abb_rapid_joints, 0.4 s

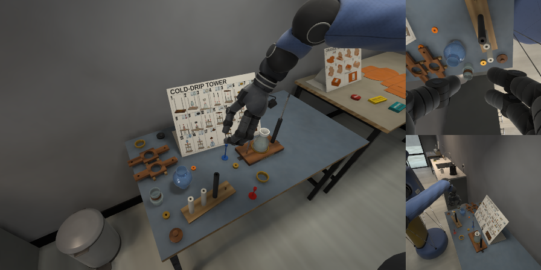R joints 118 61 -107 133 -61 24 -14, 558 -184 360, -3 44 -90, -100 -4 1, 31, tips 0 -28 176, 15 26 178, -15 26 178. Torso joints 674. Base. Head -10 43. Camera 137 -22 774, 72 -13 -69, -18 -98 0
MoveAbsJ [118.3,61.2,-106.7,132.7,-61.2,24.1,-13.5], vmax, fine, tool0;
g_MoveTo 31.4;
Set_thumb [0.0,-27.8,176.3];
Set_index [15.2,26.1,178.3];
Set_middle [-15.2,26.3,177.9];
Set_torso [673.6];
Set_base [0.0,0.0,0.0];
Set_head [-10.2,43.1];

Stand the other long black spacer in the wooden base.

MoveAbsJ [112.2,59.9,-109.1,135.8,-55.8,15.4,-12.4], vmax, fine, tool0;
Set_thumb [0.0,-27.5,176.2];
Set_index [15.2,26.0,178.3];
Set_middle [-15.2,26.6,177.8];
Set_base [0.0,0.1,0.0];
